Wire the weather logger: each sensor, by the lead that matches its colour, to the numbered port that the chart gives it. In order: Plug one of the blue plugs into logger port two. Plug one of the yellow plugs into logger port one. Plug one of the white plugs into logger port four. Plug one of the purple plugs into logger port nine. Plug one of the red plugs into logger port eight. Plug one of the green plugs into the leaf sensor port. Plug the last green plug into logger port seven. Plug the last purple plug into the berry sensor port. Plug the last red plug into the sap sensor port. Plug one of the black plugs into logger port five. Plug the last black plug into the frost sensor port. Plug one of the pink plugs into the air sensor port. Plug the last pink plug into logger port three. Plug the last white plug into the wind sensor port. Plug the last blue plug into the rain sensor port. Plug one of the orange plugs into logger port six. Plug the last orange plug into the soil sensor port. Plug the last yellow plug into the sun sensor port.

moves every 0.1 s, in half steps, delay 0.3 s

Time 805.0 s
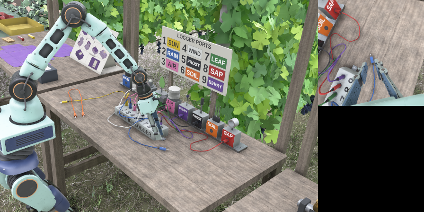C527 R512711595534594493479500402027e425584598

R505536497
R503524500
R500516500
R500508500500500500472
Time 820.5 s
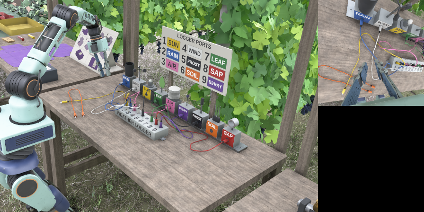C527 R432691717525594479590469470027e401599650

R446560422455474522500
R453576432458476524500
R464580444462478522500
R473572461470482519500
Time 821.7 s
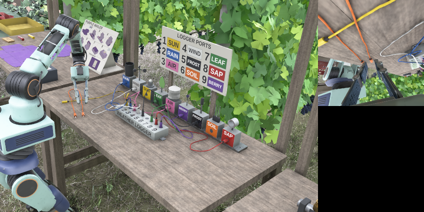C527 R409716681518570431597500525027e401613660

R504506480
R510512464e517488483
R512516452
R510520455
R506524466
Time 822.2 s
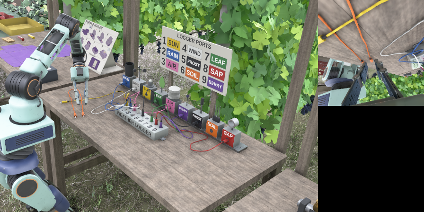C527 R409717679518570431597500525027e401612659

R504526483
R502524494
R500518500
R500510500502500501472
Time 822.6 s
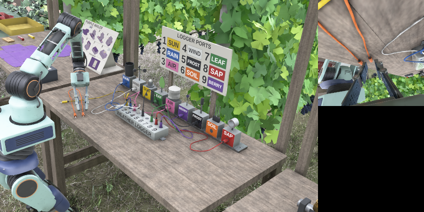C527 R411721670518570431597499525027e405610656

hold
R500502500500500500500
hold
hold
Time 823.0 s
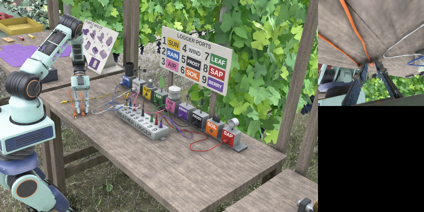C527 R411725669518571431597500525027e405612657

hold
R500498500
R500492500
R503482500503502497500
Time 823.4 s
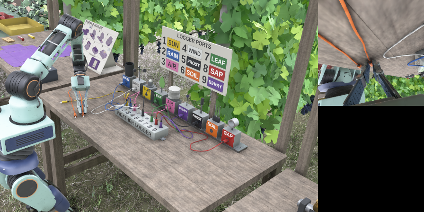C527 R411725669518570431597500525011e405612657

R514466496509506492500
R528454490518510489500
R550446482530514481500
R571444477539520473500
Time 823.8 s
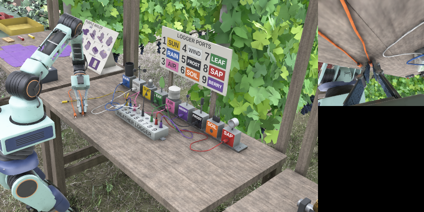C527 R411724669518571432597499525011e405610656

R587452470548526470500
R601462466553528469500
R609466463556526469500
R612468462557526470500
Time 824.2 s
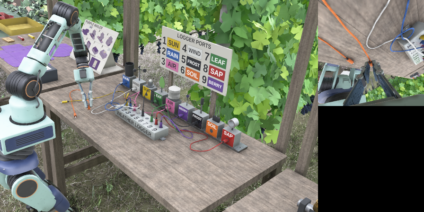C527 R422713666523581446597481512011e403593642

R614468464562528474500
R612468465564528479500
R611468464564526484500
R610470465564524487500
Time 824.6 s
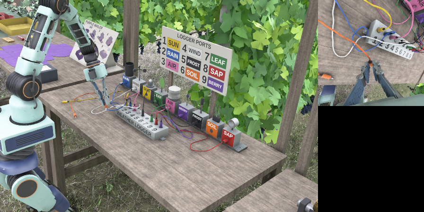C527 R445705658534591478590461479011e398576619

R604472469562522490500
R594474471555520492500
R587480473551518494500e546508466
R578494475545514497500e555514476
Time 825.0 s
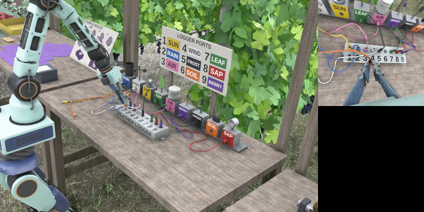C527 R470698650545588515577470444011e394570603

R558514482535510499500
R538532490523506498500
R518540494511504496500
R507542498
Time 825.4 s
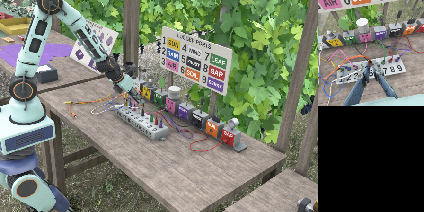C527 R488695644551576540568493427011e404572595

R500534500
R500524500
R497512500
R499504502
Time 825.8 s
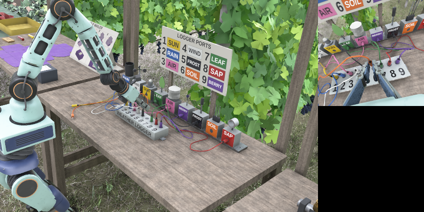C527 R494703642553571547565500424011e415577598

hold
hold
R501504498
R501508498501500498500
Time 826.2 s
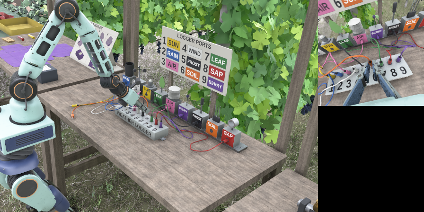C527 R494706643554571546565500424011e417579600

R501512498
R500516497501500498500
R498518499
R498520499
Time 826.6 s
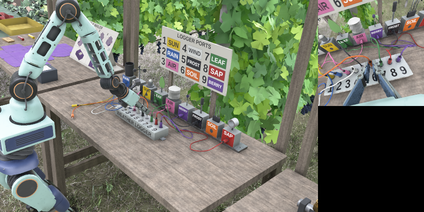C527 R494707642554570547565500424011e418580600

R498522499497500503500
R497526497
R494530498496500505500
R493534496493500508500
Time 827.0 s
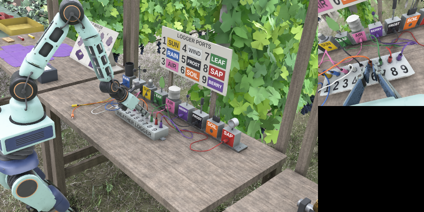C527 R494711642554569547566500424011e421582601

R491534495
R491538495495500509500
hold
hold
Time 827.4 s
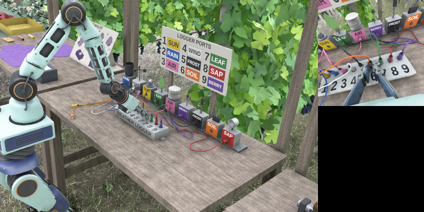C527 R494713642554570547566500425011e423583603

R495520496496500507500
R497510497498500506500
R497508497
hold
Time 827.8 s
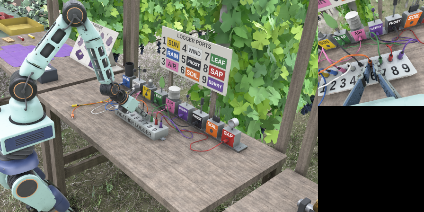C527 R494714642554569547566500425011e424584603

hold
R498502499499500502500
R500496500
R500494500500500500500
R500494500503500500511
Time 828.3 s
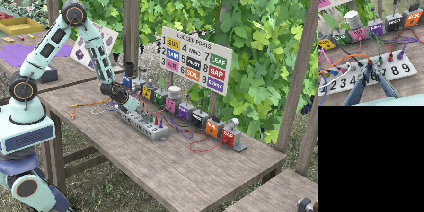C527 R494714642553570547566500425011e423584602

hold
R498496499500500500500
hold
hold
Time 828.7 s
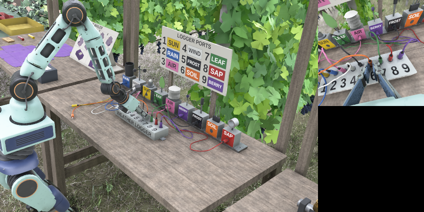C527 R494714642553570547566501425013e423584602

R494498495
R488492489
R479480482
R467472477497498500500
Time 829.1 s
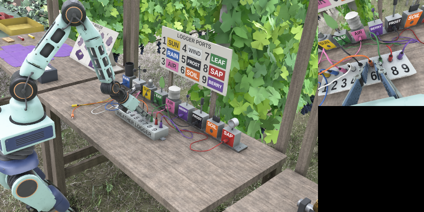C527 R494713642553570547566501425023e423583602

R455462479489496501500
R443456490480494504500
R428460506469490508500
R418468521461488508505
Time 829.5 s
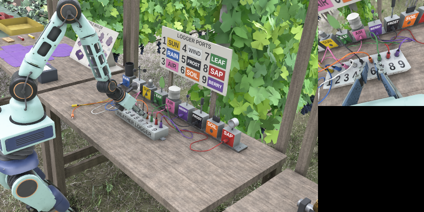C527 R489709638553571547566500425022e418579599

R406480538454484510500
R394490548450480512500
R390498553447478512500
R389502554448478513500
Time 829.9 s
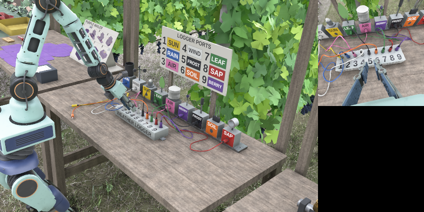C527 R474701639547581534571487431023e397570596

R388504556450478518500
R385502556452474519500
R385502556453472520500
R385502556453472523500
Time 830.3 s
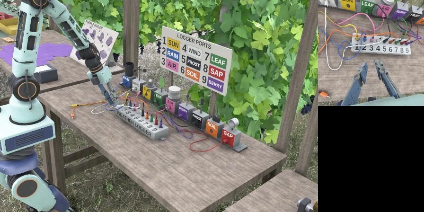C527 R451699649537593506582471451027e388568600

R389506554455470524500
R392512551458470524500
R398528547459470526500
R411542542461470527500
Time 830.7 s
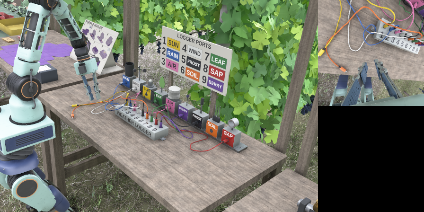C527 R426699661525594479593470479027e393573614

R433552532469472523500
R448554523476476522500
R467544514484484515500
R482530508492490509500
